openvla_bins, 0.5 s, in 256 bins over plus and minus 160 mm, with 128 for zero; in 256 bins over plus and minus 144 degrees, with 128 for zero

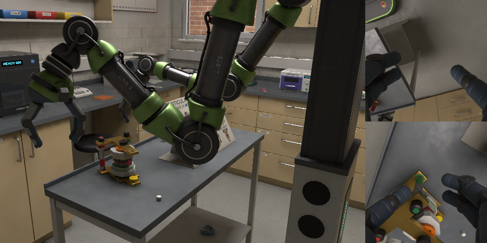R -205 -9 1376, -1 96 29, 100 1 1, 37, tips 0 -27 145, 12 27 147, -12 27 147. L -285 37 739, -2 96 29, -84 14 -52, 60, tips 0 39 145, 12 -38 146, -12 -38 147. Base. Camera 590, 2 -96 -29

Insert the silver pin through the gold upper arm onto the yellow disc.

171 104 223 127 140 132 76 128 128 128 128 128 128 128 128 128 128 128 128 128 128 128 122 128 128 128 128 128 128 128 128 128 128 128 128
